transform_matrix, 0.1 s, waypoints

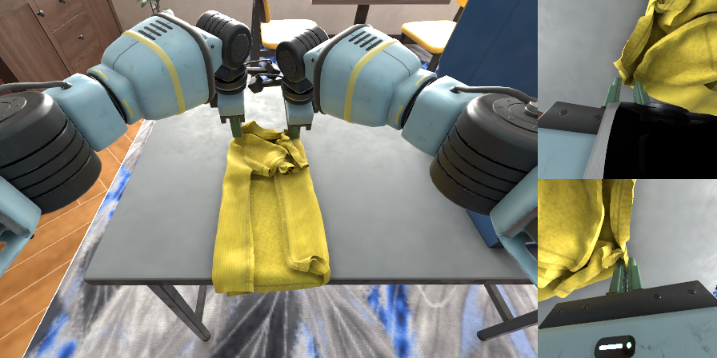R 719 -59 27, 23 0 -97, 97 7 23, 5. L 713 73 45, 18 0 -98, -98 -7 -18, 22. Base. Head 0 49. Camera 224 0 422, 66 0 -75, 0 -100 0
right matrix: -0.069 0.970 0.234 0.719 0.997 0.071 -0.004 -0.059 -0.020 0.233 -0.972 0.027; gripper: 0.005
left matrix: 0.072 -0.980 0.183 0.713 -0.997 -0.073 0.000 0.073 0.013 -0.183 -0.983 0.045; gripper: 0.022
base: 0.000 0.000 0.000
head: -0.001 0.852

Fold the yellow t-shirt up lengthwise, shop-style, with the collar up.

right matrix: -0.069 0.970 0.233 0.719 0.997 0.071 -0.004 -0.059 -0.020 0.233 -0.972 0.027; gripper: 0.003
left matrix: 0.073 -0.981 0.181 0.713 -0.997 -0.074 0.002 0.075 0.012 -0.181 -0.983 0.080
head: -0.002 0.856
